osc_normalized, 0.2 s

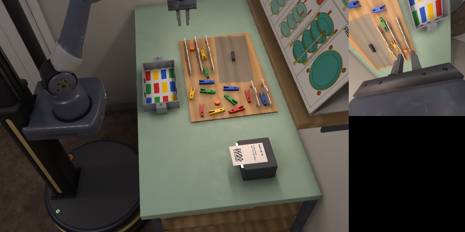R 535 263 1056, 0 0 -100, -100 2 0, 22. Base. Camera 542 -936 1922, -5 63 -77, 100 -2 -8

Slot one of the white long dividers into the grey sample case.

[0.032, 0.046, -0.274, 0.003, 0.003, 0.096, 0.60, 0.000, 0.000, 0.000]
